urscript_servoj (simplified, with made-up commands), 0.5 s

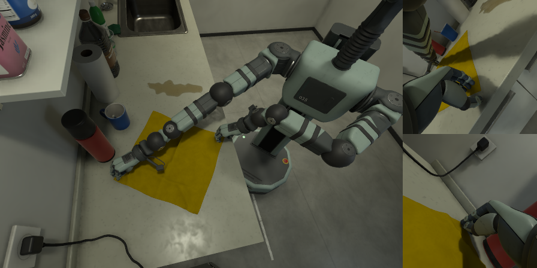R joints 89 18 -11 22 2 3 13, 782 -476 13, 51 -22 -83, 76 -34 56, 0, tips 12 38 103, 20 40 105, 3 40 105, -10 39 102. L joints 87 -13 98 83 66 27 -59, 398 -234 12, 2 -2 -100, -55 83 -3, 28, tips 13 -19 104, 18 -60 105, 3 -60 105, -10 -60 102. Torso joints 695. Camera 822 -136 755, -44 -22 -87, -55 83 7
right: servoj([1.5553, 0.3170, -0.1875, 0.3876, 0.0293, 0.0575, 0.2268])
right: rq_move(255)
right: set_thumb([0.012, 0.038, 0.103])
right: set_index([0.020, 0.040, 0.105])
right: set_middle([0.003, 0.040, 0.105])
right: set_ring([-0.010, 0.039, 0.102])
left: servoj([1.5231, -0.2300, 1.7140, 1.4550, 1.1562, 0.4740, -1.0285])
left: rq_move(165)
left: set_thumb([0.013, -0.019, 0.104])
left: set_index([0.018, -0.060, 0.105])
left: set_middle([0.003, -0.060, 0.105])
left: set_ring([-0.010, -0.060, 0.102])
set_torso([0.695])

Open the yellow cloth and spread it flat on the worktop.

right: servoj([1.5448, 0.3186, -0.1859, 0.3690, 0.0288, 0.0484, 0.2283])
right: set_thumb([0.014, 0.048, 0.099])
right: set_index([0.017, 0.032, 0.101])
right: set_middle([0.004, 0.035, 0.103])
left: servoj([1.5194, -0.2291, 1.7099, 1.4547, 1.1488, 0.4780, -1.0325])
left: rq_move(174)
left: set_thumb([0.014, -0.021, 0.104])
left: set_index([0.018, -0.060, 0.106])
